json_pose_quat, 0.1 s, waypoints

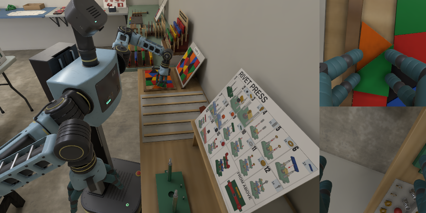R 250 -402 229, -1 0 -100, 73 68 0, 112, tips 19 -66 131, 19 66 131, -19 66 131, -19 -66 131. L 222 504 34, -22 -11 -97, -45 89 0, 26, tips 19 22 130, 19 -20 130, -19 -25 131, -19 25 131. Base. Camera 486 -607 747, -18 75 -63, 97 23 0
{"right": {"position": [0.250, -0.402, 0.229], "rotation": [0.002, -0.398, -0.918, 0.002], "gripper": 0.112, "thumb": [0.019, -0.066, 0.131], "index": [0.019, 0.066, 0.131], "middle": [-0.019, 0.066, 0.131], "ring": [-0.019, -0.066, 0.131]}, "left": {"position": [0.222, 0.504, 0.034], "rotation": [0.119, 0.230, -0.966, 0.027], "gripper": 0.026, "thumb": [0.019, 0.022, 0.130], "index": [0.019, -0.020, 0.130], "middle": [-0.019, -0.025, 0.131], "ring": [-0.019, 0.025, 0.131]}, "base": [0.000, 0.000, 0.000]}

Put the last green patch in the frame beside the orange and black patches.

{"right": {"position": [0.250, -0.403, 0.229], "rotation": [0.000, -0.394, -0.919, 0.002]}, "left": {"position": [0.223, 0.506, 0.030], "gripper": 0.025, "index": [0.019, -0.019, 0.130], "middle": [-0.019, -0.020, 0.130], "ring": [-0.019, 0.019, 0.130]}}
